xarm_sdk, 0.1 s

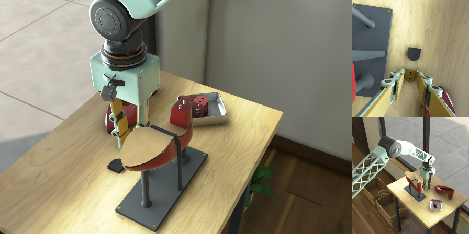R 999 99 830, 0 0 -100, 100 0 0, 34. Camera 591 616 1493, 36 -65 -67, -87 -49 1
arm.set_servo_cartesian([998.6, 98.6, 829.5, 179.8, -0.2, 90.2])
arm.set_gripper_position(167)

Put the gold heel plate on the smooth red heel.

arm.set_servo_cartesian([997.9, 98.2, 862.2, 179.8, -0.2, 90.2])
arm.set_gripper_position(4)
